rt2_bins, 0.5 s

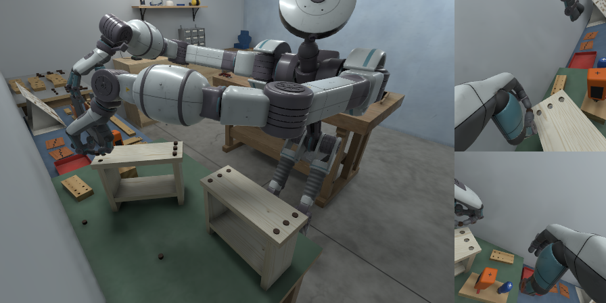R 707 -568 356, 4 -8 -100, 95 -30 6, 70, tips 21 13 153, 30 103 155, 6 103 155. L 834 -351 246, -1 0 -100, -74 68 0, 2, tips 24 -41 133, 27 -71 136, 9 -55 81. Base. Camera 1047 360 646, -65 -54 -53, -64 77 0

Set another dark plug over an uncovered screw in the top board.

0 128 128 128 128 128 128 105 128 128 128 128 128 128 128 128 128 128 128 123 128 128 128 255 128 128 128 128 128 128 128 128 128 128 128 128
